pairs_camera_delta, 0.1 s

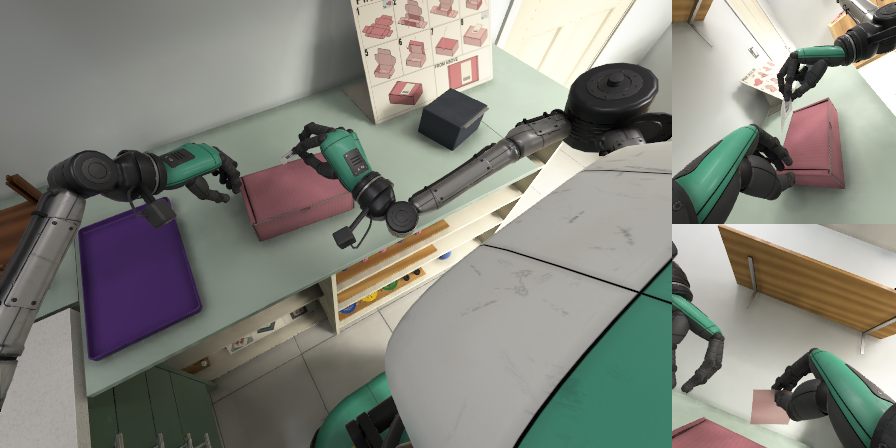R -61 -134 569, -68 -24 69, -20 -84 -50, 0, tips 15 42 123, 25 49 125, 6 56 124, -10 43 56, -22 42 51. L -196 -59 569, 17 37 91, -59 78 -21, 8, tips 15 -36 125, 21 -58 125, 4 -58 125, -13 -59 122, -27 -61 109. Base. Camera 1464, -3 -56 -83

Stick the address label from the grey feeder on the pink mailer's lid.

R: position x=-7 y=+3 z=-2 rotation rx=+0.0 ry=+0.3 rz=+0.4 thumb thumb_x=+2 thumb_y=+10 thumb_z=-4 index index_x=-4 index_y=-9 index_z=-4 middle middle_x=+0 middle_y=-4 middle_z=-2 ring ring_x=-1 ring_y=+0 ring_z=+0 little little_x=+1 little_y=-1 little_z=+1 | L: position x=+1 y=+0 z=+0 grip=+1 thumb thumb_x=+0 thumb_y=+1 thumb_z=-1 index index_x=+0 index_y=+0 index_z=+0 middle middle_x=+0 middle_y=-1 middle_z=+0 ring ring_x=+0 ring_y=+0 ring_z=+0 little little_x=+0 little_y=+0 little_z=+0 | base forward=+0 left=+0 turn_left=+0.0
